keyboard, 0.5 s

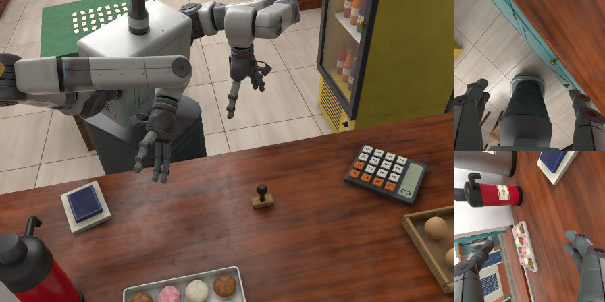R -236 662 630, -23 53 -81, 12 85 52, 116, tips 0 -67 146, 12 66 147, -12 66 147. L -3 683 918, 0 100 0, -57 0 -82, 126, tips 0 75 145, 12 -74 147, -12 -74 147. Camera 791, -6 69 72, 100 8 0

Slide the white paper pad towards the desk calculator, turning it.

R> a96 f33 s26 i17 e24 l14 L> s1
